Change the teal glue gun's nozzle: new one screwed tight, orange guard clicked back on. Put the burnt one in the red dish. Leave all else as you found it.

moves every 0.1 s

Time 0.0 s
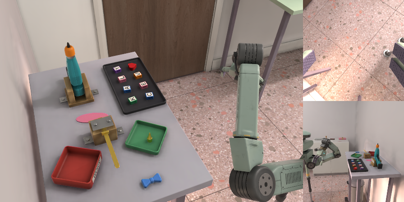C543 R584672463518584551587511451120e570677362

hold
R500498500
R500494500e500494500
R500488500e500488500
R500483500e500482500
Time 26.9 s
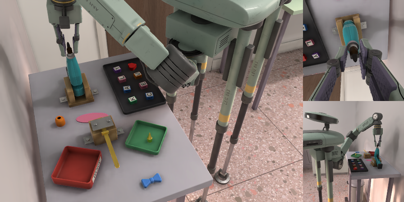C543 R442616437490599505401490493021e513607399

R500500500494557503500e500500500
R500500499494557503500e500500500
R500500499494558503500e500500500
R500500500494558503500e500500500
R500500500494557503500e500500500
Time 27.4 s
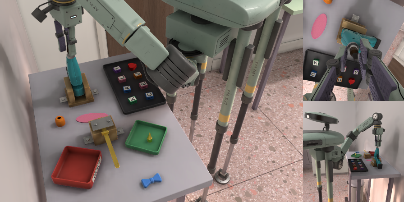C543 R442616437490599505444490582021e513607398

R500500500494558503500e500500500
R500500500494557502500e500500500
R499500500494558503500e499499500
R499500500494558503500e500500500
R500500500494558503500e500500500
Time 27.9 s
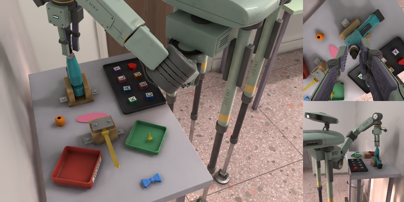C543 R442616437490599505544500590021e513607398

R500500500494557503500e500499501
R500500501494558503500e500500500
R500500500494558503500e499500500
R500500500494558502500e499500500
R500500500494558502500e500499501
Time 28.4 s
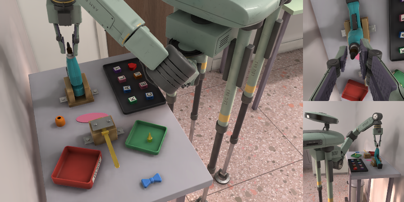C543 R442616437490599505599510508021e513607398

R500500501494557503500e500499501
R500500501494557503500e500500500
R500500500494557503500e500500500
R500500500494557502500e500499501
R500500500494558502500e501499501
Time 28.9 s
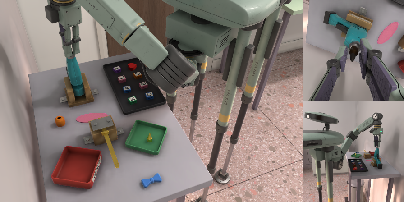C543 R442616437490599505558510419021e513607399

R500499501494559503500e500499500
R500500500495557503500e501500499
R501500500495553502500e501500500
R501500500496533501500
R500500500498513501500
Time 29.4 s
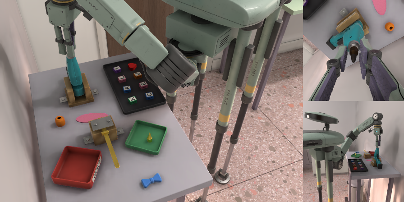C543 R442616437491599505470502405021e513607399

hold
R500500500500500500479
hold
hold
hold
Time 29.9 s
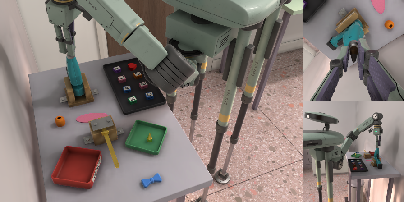C543 R442616437490599505468501405013e512607399

R500500500
hold
hold
hold
R500500500501496500500
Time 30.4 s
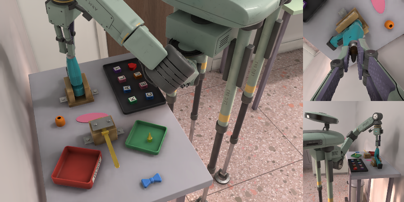C543 R442616437490599505468501405012e512607399

R500500500503477499500e504497501
R500500500505456498500e503497501
R500500500506445497500e501499501
R500500500507444497500e499501500
R499500500507443498500e499502499
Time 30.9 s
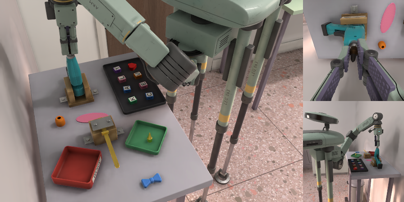C543 R442616437491599504539508408012e513606399

R500500500507443498500e500502498
R500500500507442498500e500502498
R500500499507442498500e501502498
R500500499507442498500e501502498
R500500499507442498500e501502498
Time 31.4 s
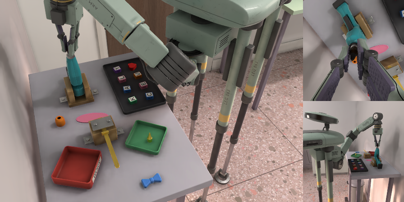C543 R442616437491599505599510488012e513606399

R500500499506442498500e501501499
R500500500506443498500e501501499
R500500500506442498500e501501499
R500500500506442498500e501501499
R500500500506442498500e501501499
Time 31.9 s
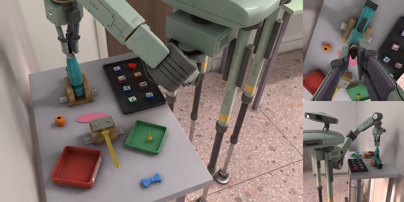C543 R442616437490599504560502580012e513606399

R500500500506443498500e500501499
R500500500507442497500e500501499
R500500500507443498500e500501499
R500500500507443498500e501501499
R500500500507442498500e501502499
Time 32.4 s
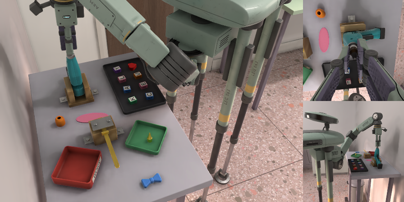C543 R442616437490599503462493592012e514606399

R500500500508441498500e500502499
R500500500507442498500e500502498
R500500500507442498500e500502498
R500500500506443499500e501502498
R500500500506443499500e501502499
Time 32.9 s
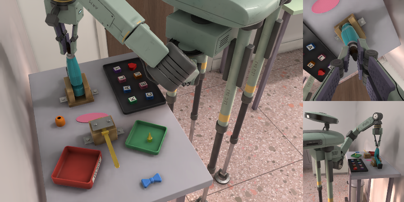C543 R442616437491599504401490513012e513606399

R500500500507442498500e500501499
R500500500507442498500e500501499
R500500500506447498500e500501499
R500500500503465499500
hold
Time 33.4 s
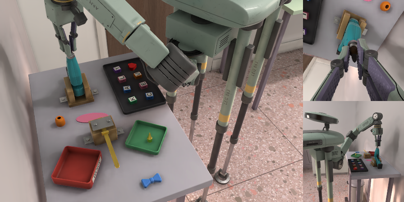C543 R442616437490599505429496429012e514606399

Re499502499
R500500500501500500500
hold
R500500500500500500510
R500500500500500500509
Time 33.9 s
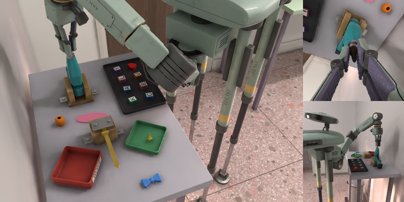C543 R442616437490599505431497428013e513606399

hold
hold
R500500500500504500500
R500500500498523501500e500500500
R500500500495544502500e501499500
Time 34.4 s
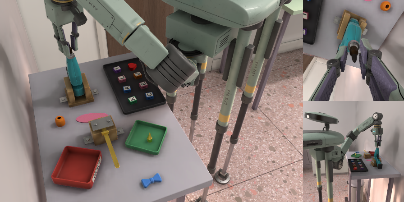C543 R442616437490599505422496438021e513607399

R500500500494555503500e501499500
R500500500494558503500e501500500
R500500499494557503500e501501500
R500499499494557503500e500500500
R500499500494557503500e500500499
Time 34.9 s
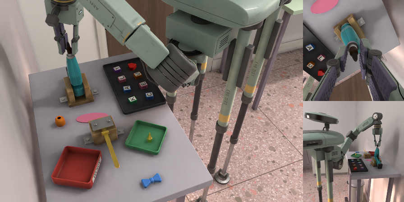C543 R442616437490599505406489534021e513607399

R500500500494557502500e500501499
R500501500494557502500e500501500
R500500500494559503500e500500500
R500500500495558503500e501500500
R500500500494557503500e500500500
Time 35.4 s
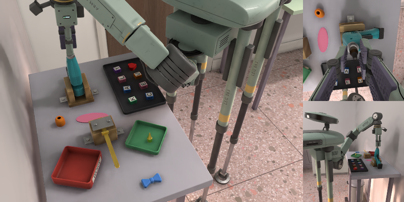C543 R442616437490599505482493598021e513607399

R499500499494558503500e499500500
R499500500494558503500e499499500
R500500500494557502500e500500500
R500500500494558503500e500499501
R500500501494558503500e500500501
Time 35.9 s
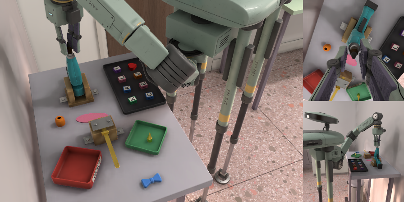C543 R442616437490599505575504566021e513607399

R500500501494559503500e500500500
R500500500494557503500e499500500
R500500500494557503500e500499500
R500500500494557502500e500499501
R500500501494558502500e499499501
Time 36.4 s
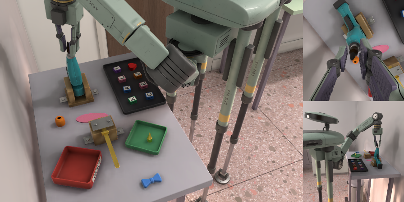C543 R442616437490599505594511467021e513607399

R500500501494557503500e500500500
R500500500494557503500e501500500
R500500500494557503500e500500500
R500500500494558502500e500500500
R500500500494558502500e500499500
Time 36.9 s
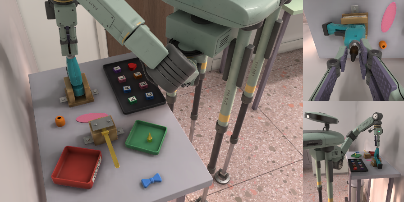C543 R442616437490599505519507402021e513607399

R501500500495554502500e501499500
R501500500497535502500
R500500500499513501500
hold
R500500500500500500479
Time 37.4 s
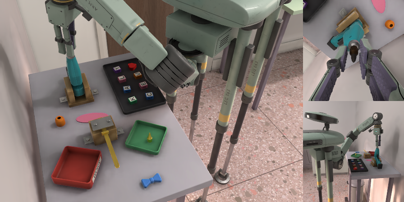C543 R442616437490599505467502405021e512607398

hold
hold
hold
hold
hold
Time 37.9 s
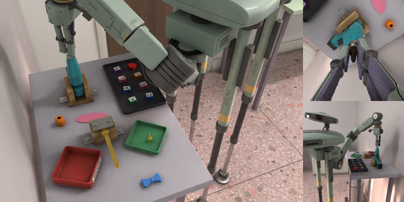C543 R442616437490599505468502405013e513607398

hold
hold
R500500500500496500500
R499500500502477499500e503497502
R499500500504456498500e502498502
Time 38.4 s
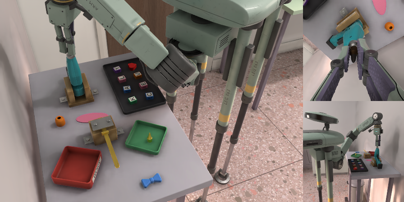C543 R442616437490599505480503402012e513607399

R499500500506445497500e500500501
R499500500507443497500e499501499
R499500500507442498500e499501499
R499500500507442498500e500502498
R499500499507442498500e500502498
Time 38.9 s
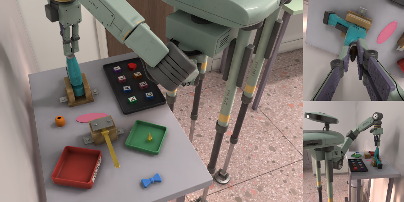C543 R442616437491599504572510432012e513606399

R500500499507442498500e501502498
R500500499507442498500e501502499
R500500499507442498500e501502499
R500500499506442498500e501501499
R500500500506442498500e501501498
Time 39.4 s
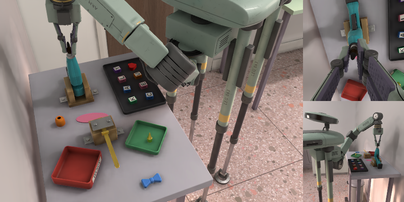C543 R442616437491599505596507529012e513606399

R500500500506442498500e501501499
R500500500506442498500e501501499
R500500500506442498500e501501499
R500500500506443497500e500501499
R500500500507442497500e500501499
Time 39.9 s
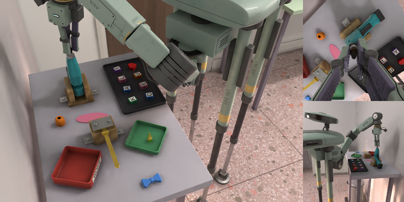C543 R442616437490599504524499597012e513606399

R500500500507441498500e500501499
R500500500507443498500e501502499
R500500500507443498500e500502499
R500500500507442498500e500502499
R500500500507442498500e501502498
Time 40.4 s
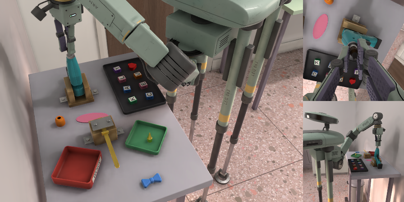C543 R442616437491600503428491569012e513606399

R500500500507442499500e501502498
R500500500507443499500e501502498
R500500500507442498500e501502498
R500500500507442498500e501501499
R500500500506442498500e501501499
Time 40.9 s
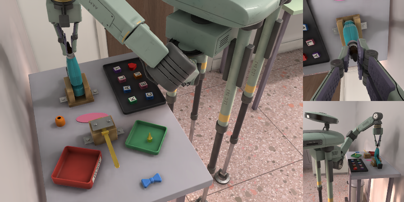C543 R442616437491599505405492471012e513606399

R500500500506447498500e500501499
R500500500504465499500
Re500501500
R500500500500497500500
hold
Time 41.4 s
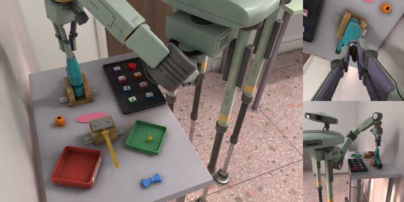C543 R442616437490599505431497428012e513606399

hold
R500500500500501500510
R500500500500501500509
hold
hold
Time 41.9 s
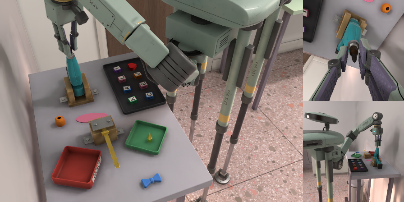C543 R442616437490599505431496428021e513606399

R500500500500503500500
R500500500498523501500e500500499
R500500500496544502500e501500499
R500500500494555503500e501500500
R500500499494556503500e500500500
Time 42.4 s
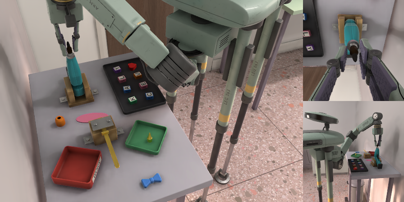C543 R442616437490599505404492472021e513607399

R500500499494557503500e500500500
R500500500494557502500e500500500
R500500500494558503500e500500500
R500500500494559503500e501499500
R500500499494557503500e501500500
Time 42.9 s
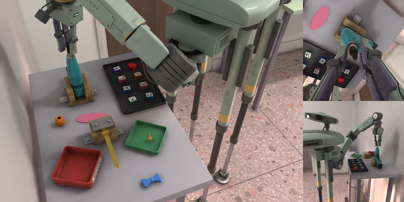C543 R442616437490599505428489568021e513607399

R500500500494558503500e500500500
R499500500494557503500e499500500
R499500500494558502500e499499501
R500500500494558502500e499500500
R500500500494557503500e500500500
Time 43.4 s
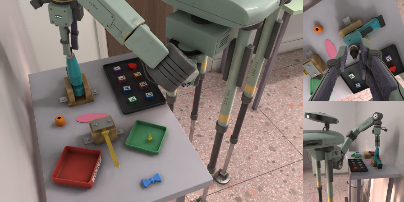C543 R442616437490599505524497597021e513606399

R500500500494557503500e500500500
R500500500494558503500e500500500
R500500501495557503500e500500500
R500500501494558503500e500500500
R500500500494557503500e499499501
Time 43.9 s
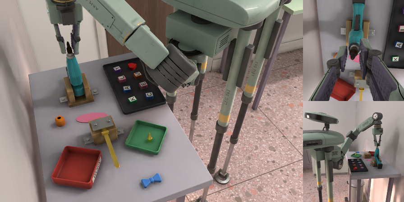C543 R442616437490599505595508529021e513607399

R500500500494557502500e499499501
R500500500494557502500e500499501
R500500501494557503500e500499500
R500500500494557503500e500500500
R500500500495558503500e500500500
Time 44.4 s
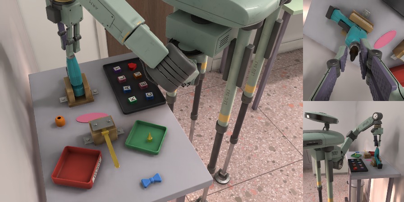C543 R442616437490599505572511432021e513606399

R500500500495557503500e500500500
R500500500494557503500e500499500
R501500500494557503500e500499500
R501500500494553502500e500500501
R500500500496535502500e500500501
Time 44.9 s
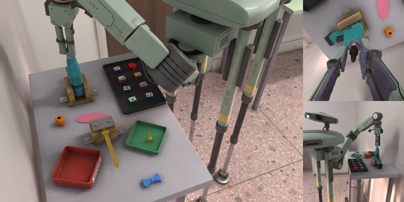C543 R442616437490599505479503402021e513607399

hold
hold
R500500500500500500479
hold
hold
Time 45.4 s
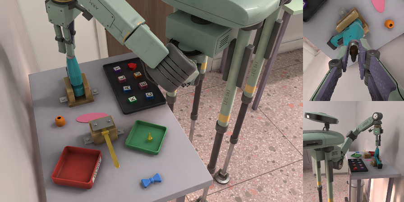C543 R442616437490599505467501405013e513607399

hold
hold
hold
hold
hold
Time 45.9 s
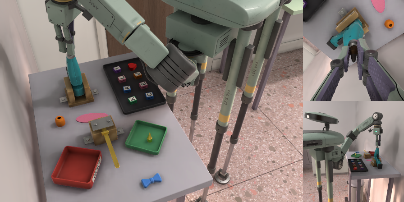C543 R442616437490599505467501405012e513607399

hold
hold
R500500500503477499500e500500500
R500500500505454498500e500500500
R500500500506443497500e499500500
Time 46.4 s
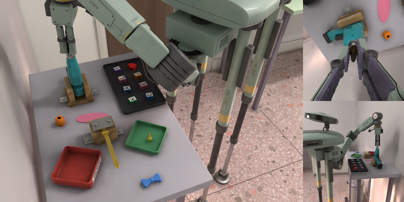C543 R442616437490599504508505400012e513606399

R500500500507442497500e499501499
R500500500508441497500e500501499
R500500500507443498500e501502498
R500500500507442498500e501502498
R500500500507442499500e501502498
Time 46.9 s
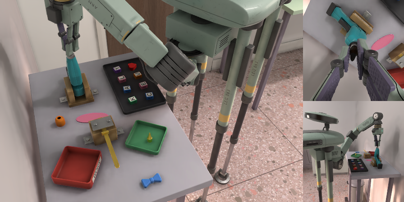C543 R442616437491599504590510458012e513606399

R500500500507442498500e501502498
R500500500506443498500e501501499
R500500500506443498500e501501499
R500500500506443499500e502502498
R500500500507441498500e501502498
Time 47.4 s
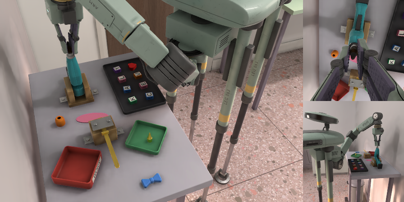C543 R442615437490599504582506557012e513606399

R500500500507442498500e501501499
R500500500506442497500e501501500
R500500500506443497500e500501500
R500500500507443497500e500501499
R500500500507442498500e500501498
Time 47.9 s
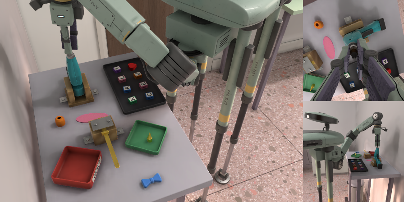C543 R442615437490599504493495600012e513606399

R500500500507442498500e500501498
R500501500507441498500e500502499
R500501500507443498500e500502499
R500501500507442498500e500502499
R500501500507443498500e500501499
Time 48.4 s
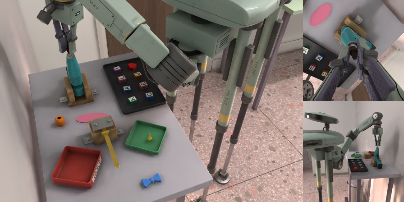C543 R442615437490599505410489543012e513606399

R500501501506443497500e500501499
R500501501506442497500e500501499
R500501501506443497500e500501500
R500501500506443497500e500501500
R500501500506447497500e500501499
